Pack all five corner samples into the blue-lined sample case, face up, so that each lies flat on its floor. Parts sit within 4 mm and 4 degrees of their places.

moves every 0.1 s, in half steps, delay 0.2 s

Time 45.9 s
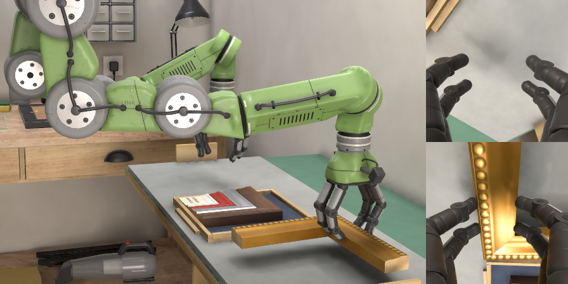C513 R564606550502600501406502466042t518471646i518529646m482529646r482471646e486549540 L507601661500600500411500545067t519542647i518458646m482459646r482542647e438565638

R452496556500574503500
R452498556500574503500
R452498556500574503500
R452498556500574503500
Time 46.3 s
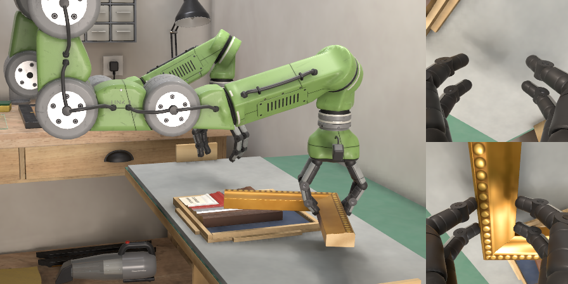C513 R556600560501600500401501512042t518471646i518529646m482529646r482471646e480551543 L507601661500600500411500545067t519542647i518458646m482459646r482542647e438565638

R452498554501574501500
R452498554501574501500
R453498555501574501500e482510516
R456500552501570501500
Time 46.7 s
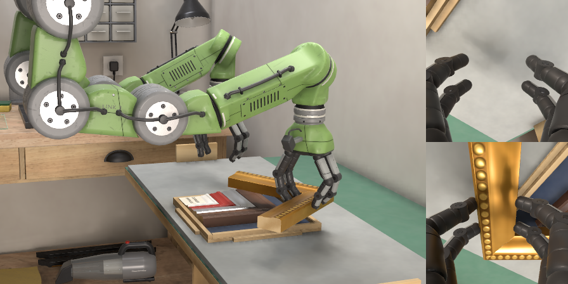C513 R547600570501600500417501556042t518471646i518529646m482529646r482471646e474556546 L507601661500600500411500545067t519542647i518458646m482459646r482542647e438565638

R466514539501556501500
R477528525500536503500
R488522510501518501500
hold
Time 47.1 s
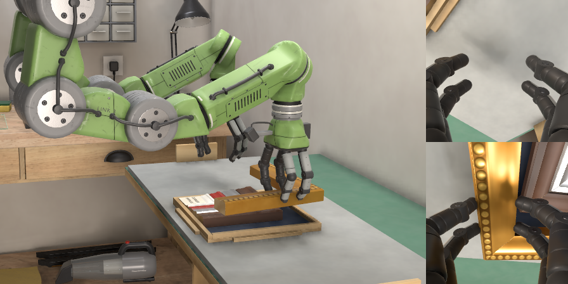C513 R537601582501600499460501592042t518471646i518529646m482529646r482471646e470560549 L507601661500600500411500545067t519542647i518458646m482459646r482542647e438565638

hold
hold
hold
hold
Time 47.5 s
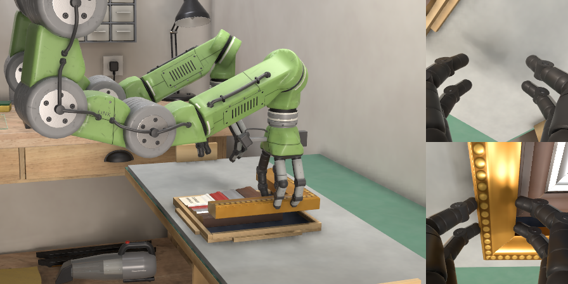C513 R536604584500600500468501595042t518471646i518529646m482529646r482471646e469562550 L507601661500600500411500545067t519542647i518458646m482459646r482542647e438565638

hold
R500500500
hold
hold
R496496499
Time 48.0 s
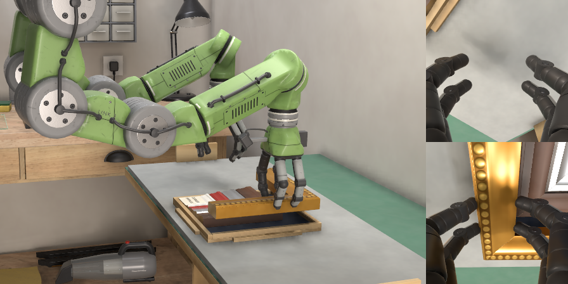C513 R536605584500600500468500595042t518471646i518529646m482529646r482471646e469562550 L507601661500600500411500545067t519542647i518458646m482459646r482542647e438565638

hold
R497504500
R497516500
R497522500
R496520499
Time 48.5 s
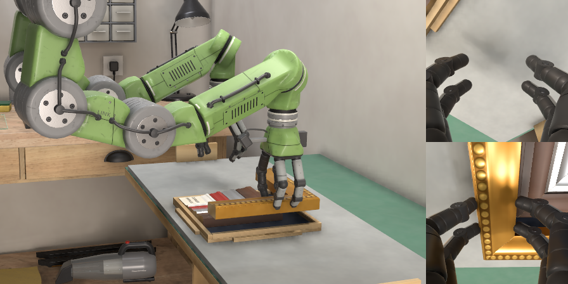C513 R536605584500600500468500595042t518471646i518529646m482529646r482471646e469562550 L507601661500600500411500545067t519542647i518458646m482459646r482542647e438565638

R493512502
R486504503
R485500505
R485498505
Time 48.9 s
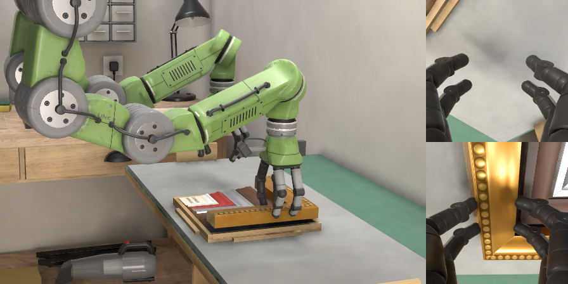C513 R535609584500600500468500595042t518471646i518529646m482529646r482471646e468565549 L507601661500600500411500545067t519542647i518458646m482459646r482542647e438565638

R489498503499500499500
R493498499496500499500
R496498496493498499500
R497498497490498499500
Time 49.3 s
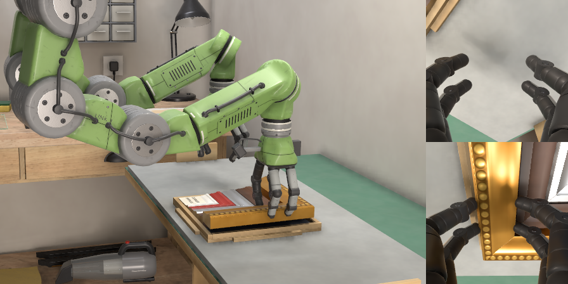C513 R533610585501600499468501595042t518471646i518529646m482529646r482471646e467566549 L507601661500600500411500545067t519542647i518458646m482459646r482542647e438565638

R496498502493500499500
R497498509
R497502509503498503500t500511498i500483496m500483496r500517496
R499502504509498503500t500501500i500500501m500499500r500500501
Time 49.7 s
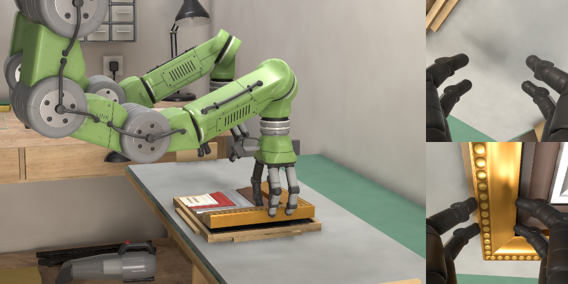C513 R533610585503600493468507595042t518471646i518529646m482529646r482471646e467565550 L507601661500600500411500545067t519542647i518458646m482459646r482542647e438565638

R497500503514500505500t500499500i500501500m500501500r500499500
R499498501519500507500i500501500m500501500
R500500500521500507500
R499502499521500507500m500501500
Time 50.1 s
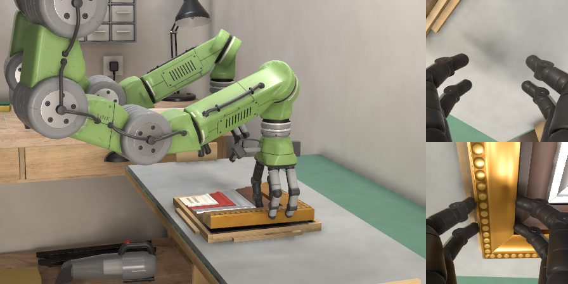C513 R533610586501600498468502595046t518468647i518530647m482529646r482468647e467565550 L507601660500600500411500545067t519542647i518458646m482459646r482542647e438565638

R499504499521500507500t500503499
R500504497521500507500t500504499r500504499
R499502499519500507500t500505499r500505499
R497500500514498505500t500502500i500499500m500499500r500503500
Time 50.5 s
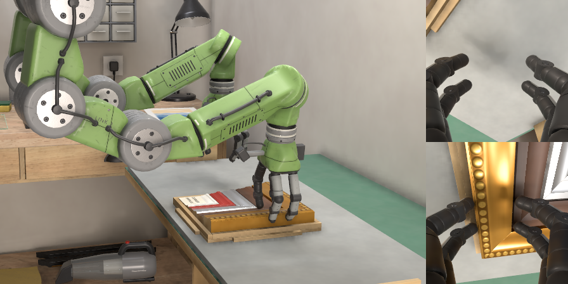C513 R533611586496599513468487594048t518466647i518530646m482530646r482466646e468568547 L507601661500600500411500545067t519542647i518458646m482459646r482542647e438565638

R500500492504498501500t500501500r500501500
R504498476493500496500t500499500i500501500m500499500r500499500
R503500467486500495500i500502500m500502500
R504502470483500495500t500497500i500506500m500506500r500497500
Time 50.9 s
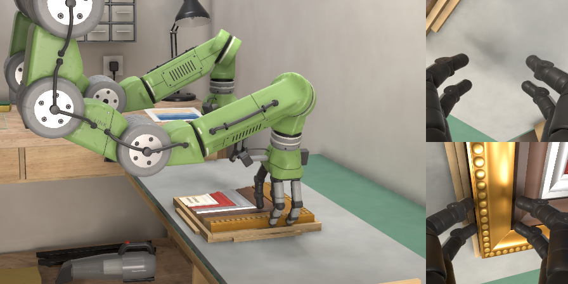C513 R534612585493597522468477592047t518467647i518529646m482530646r482467646e468569545 L507601661500600500411500545067t519542647i518458646m482459646r482542647e438565638

R507502479484500496500
R514500486
R513502493i500501500
R507502496
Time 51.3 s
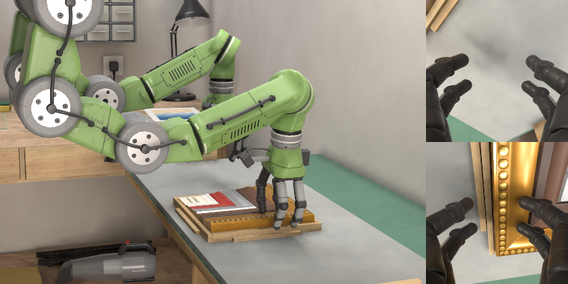C513 R535612579496599511468488594054t518465646i518535646m482535646r482465646e468568545 L507601661500600500411500545067t519542647i518458646m482459646r482542647e438565638

hold
hold
hold
R498478496496500499500i500498500
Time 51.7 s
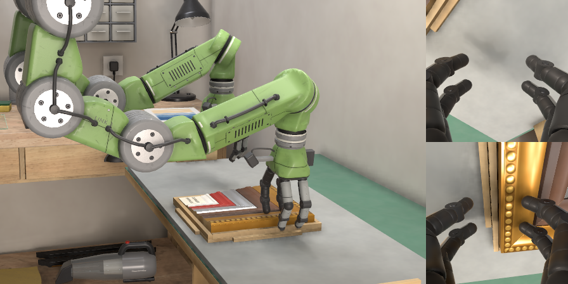C513 R537612578496599510468489594057t518464646i518537646m482537646r482465646e469567545 L507601661500600500411500545067t519542647i518458646m482459646r482542647e438565638

R501454490493500496500t500497500i500501501m500502501r500496500
R509438467493500496500t500496500i500503500m500504500r500495500
R517438439491500497500t500497500i500502500m500502500r500497500
R525444419491500497500t500493500i500507500m500506500r500494500
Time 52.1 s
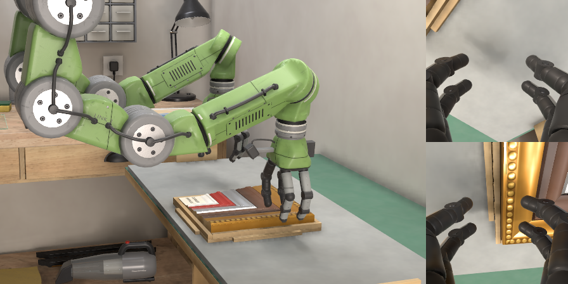C513 R537607577497600508467492594057t518464646i518536646m482537646r482464646e469565545 L507601661500600500411500545067t519542647i518458646m482459646r482542647e438565638

R528452413491500497500t500497500i500503500m500502500r500498500
R524462423493500499500t500493500i500508500m500507500r500493500
R517470444494500500500t500495500m500506500r500494500
R509482470
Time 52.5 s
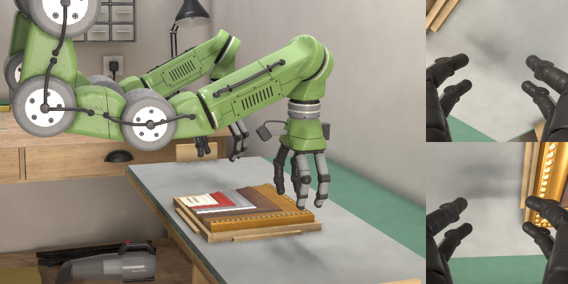C513 R543595560500600502467498595069t518457646i518542647m482542647r482458646e471557542 L507601661500600500411500545067t519542647i518458646m482459646r482542647e438565638

hold
Re494486500
Re497488500
hold
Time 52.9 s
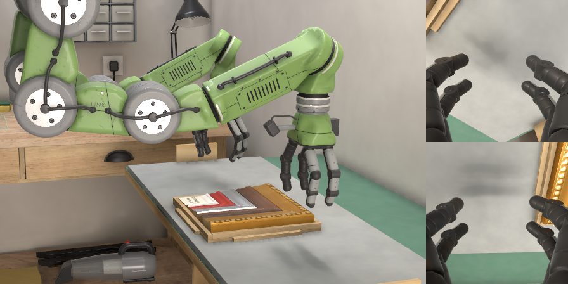C513 R545592554500600500467500595078t518453647i518547647m482547647r482453646e473553540 L507601661500600500411500545067t519542647i518458646m482459646r482542647e438565638

hold
hold
hold
hold
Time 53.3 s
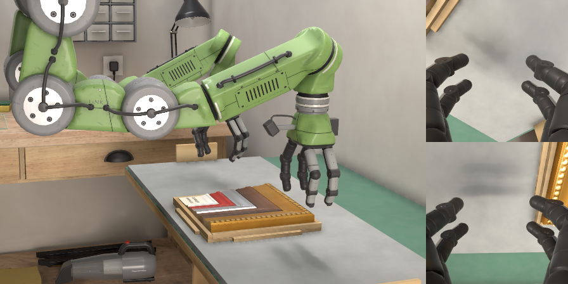C513 R545592554500600500467500595078t518453647i518547647m482547647r482453646e473551540 L507601661500600500411500545067t519542647i518458646m482459646r482542647e438564638

hold
hold
hold
hold
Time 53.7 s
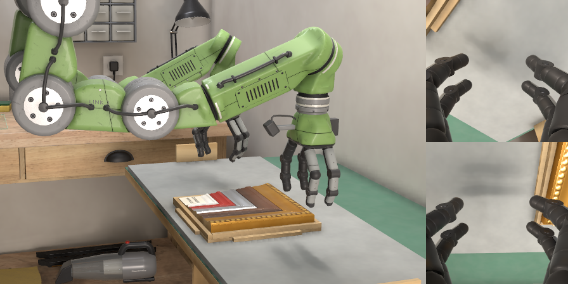C513 R545592554500600500467500595078t518453647i518547647m482547647r482453646e473552540 L507601661500600500411500545067t519542647i518458646m482459646r482542647e438564638

hold
hold
hold
hold
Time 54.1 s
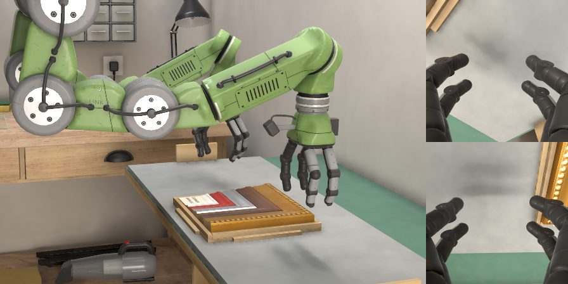C513 R545592554500600500467500595078t518453647i518547647m482547647r482453646e473552540 L507601661500600500411500545067t519542647i518458646m482459646r482542647e438564638

done
